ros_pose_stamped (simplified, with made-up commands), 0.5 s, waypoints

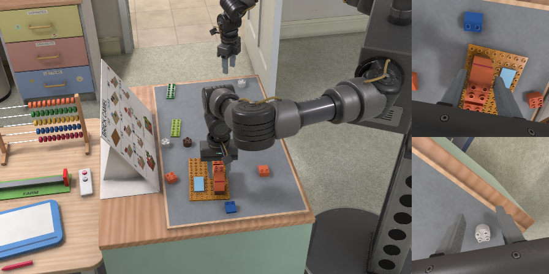R 639 -241 872, 0 0 -100, -19 -98 0, 48. L 470 369 898, 0 0 -100, 92 38 0, 42. Base. Camera 93 1448 2035, 27 -71 -65, -94 -34 -2
right_pose: {position: {x: 0.6387, y: -0.2411, z: 0.8725}, orientation: {x: 0.995, y: -0.096, z: -0.001, w: 0.000}}
right_gripper: {position: 0.0476}
left_pose: {position: {x: 0.4704, y: 0.3689, z: 0.8978}, orientation: {x: 0.555, y: 0.832, z: -0.003, w: 0.000}}
left_gripper: {position: 0.0416}
base: {forward: 0.0000, left: 0.0000, turn_left: 0.000}

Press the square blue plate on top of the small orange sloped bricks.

right_pose: {position: {x: 0.6387, y: -0.2412, z: 0.8723}, orientation: {x: 0.995, y: -0.097, z: -0.002, w: 0.000}}
left_pose: {position: {x: 0.4701, y: 0.3150, z: 0.9427}, orientation: {x: 0.529, y: 0.848, z: -0.002, w: 0.000}}
left_gripper: {position: 0.0476}
base: {forward: 0.0000, left: 0.0000, turn_left: -0.001}
